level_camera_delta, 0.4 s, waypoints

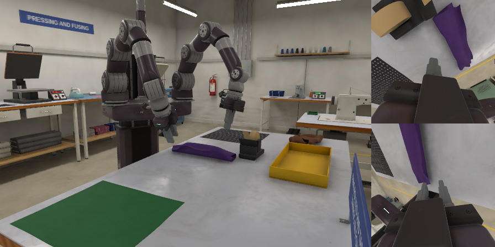R -53 243 997, 25 86 45, -36 51 -78, 29. L 181 221 1098, -21 98 -7, -93 -22 -29, 0. Base. Camera 1195, 0 19 98, 100 0 0

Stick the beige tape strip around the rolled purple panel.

R498500498500500500500 L498500498500500500500 B520431590
